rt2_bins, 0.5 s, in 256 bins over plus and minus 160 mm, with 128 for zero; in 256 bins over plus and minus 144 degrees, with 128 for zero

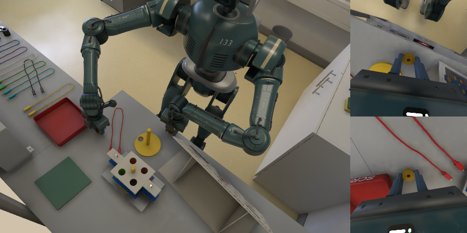R 520 -235 26, 1 0 -100, 7 100 0, 30. L 333 26 36, -1 -1 -100, -8 100 -1, 31. Base. Camera 816 209 941, -52 -20 -83, -54 83 14

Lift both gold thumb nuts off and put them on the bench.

0 128 128 128 128 128 128 203 128 128 120 128 128 128 206 128 128 128
